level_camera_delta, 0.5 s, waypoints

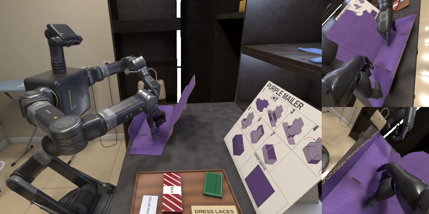R -41 470 834, 14 99 -3, 14 1 99, 71, tips 15 -12 123, 15 104 124, 6 43 75, -10 40 66, -21 39 60. L -69 401 1067, 1 100 2, -71 -1 71, 28, tips 16 -17 107, 16 -76 107, 6 -44 75, -10 -41 66, -21 -39 60. Base. Camera 484, -2 39 92, 100 4 0

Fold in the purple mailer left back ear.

R497512497495499502485t500500500i505487503m500500500r500500500l500501500 L548523571510542507500t499501500i500500500m500499500r500500501l500500500
